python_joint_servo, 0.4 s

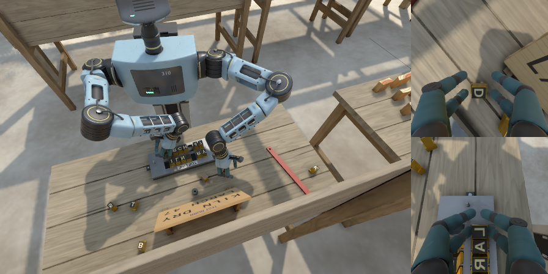R joints 97 -5 -118 111 -87 92 101, 282 -51 931, 11 -52 -85, -98 -21 0, 6, tips 19 -13 128, 19 9 127, -19 20 130, -19 -20 131. L joints 99 54 -126 124 -117 78 47, 404 266 913, 16 30 -94, 88 -48 0, 40, tips 19 28 131, 19 -28 131, -19 -28 131, -19 28 131. Torso joints 761. Base. Camera 780 124 1791, -54 5 -84, 11 99 -1
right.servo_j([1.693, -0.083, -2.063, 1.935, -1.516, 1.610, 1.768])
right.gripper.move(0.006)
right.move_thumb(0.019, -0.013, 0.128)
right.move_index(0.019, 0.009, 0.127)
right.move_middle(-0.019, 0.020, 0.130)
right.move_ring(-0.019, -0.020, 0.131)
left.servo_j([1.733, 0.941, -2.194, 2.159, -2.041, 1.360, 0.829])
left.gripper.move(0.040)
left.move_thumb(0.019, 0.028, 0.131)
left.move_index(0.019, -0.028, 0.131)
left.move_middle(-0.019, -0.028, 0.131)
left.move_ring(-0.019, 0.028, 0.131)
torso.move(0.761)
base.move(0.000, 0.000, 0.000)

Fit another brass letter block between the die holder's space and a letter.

right.servo_j([1.672, -0.093, -2.086, 1.915, -1.537, 1.593, 1.767])
right.gripper.move(0.021)
right.move_thumb(0.019, -0.022, 0.130)
right.move_index(0.019, 0.020, 0.131)
right.move_middle(-0.019, 0.021, 0.130)
right.move_ring(-0.019, -0.021, 0.131)
left.servo_j([1.700, 0.927, -2.202, 2.139, -2.070, 1.337, 0.844])
left.gripper.move(0.020)
left.move_thumb(0.019, 0.017, 0.130)
left.move_index(0.019, -0.015, 0.129)
left.move_middle(-0.019, -0.015, 0.129)
left.move_ring(-0.019, 0.015, 0.129)
